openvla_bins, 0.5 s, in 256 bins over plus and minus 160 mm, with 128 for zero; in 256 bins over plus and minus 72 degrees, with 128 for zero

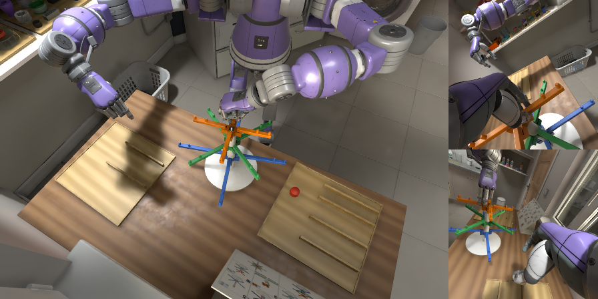R -297 -117 774, 26 43 86, 63 60 -49, 29, tips 15 16 125, 15 77 125, 6 43 74, -10 40 66. L 30 -98 796, -2 49 87, 96 24 -12, 7, tips 16 -35 124, 24 -57 126, 5 -57 124, -10 -43 56. Base. Camera 918, -1 -51 -86

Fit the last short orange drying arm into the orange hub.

128 128 128 128 128 128 76 128 128 128 128 128 128 128 128 128 128 128 128 128 130 134 122 126 127 0 128 128 128 128 128 128 128 128 128 128 128 128 128 128 128
